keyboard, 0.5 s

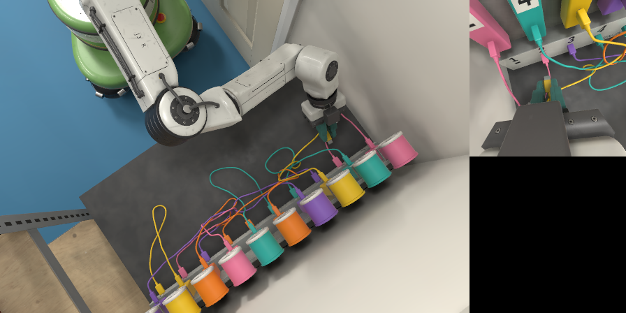R 244 1039 163, 26 81 -53, -89 -1 -45, 15. Base. Camera 1124, 0 100 10, 100 0 0

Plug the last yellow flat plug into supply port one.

> d69 f30 s4 q8 x15
